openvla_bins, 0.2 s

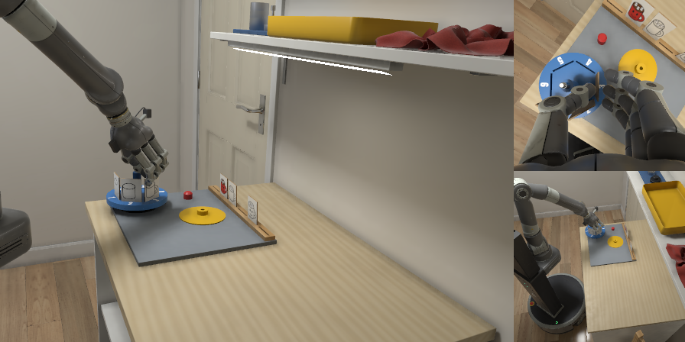R -305 1 1329, 26 75 61, 85 12 -52, 12, tips 0 -19 176, 30 17 178, 0 17 178, -30 16 178. Base. Camera 541, 5 -95 -29

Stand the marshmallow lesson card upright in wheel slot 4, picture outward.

137 113 126 126 146 140 25 128 127 128 128 128 128 128 128 128 128 128 128 128 128 128
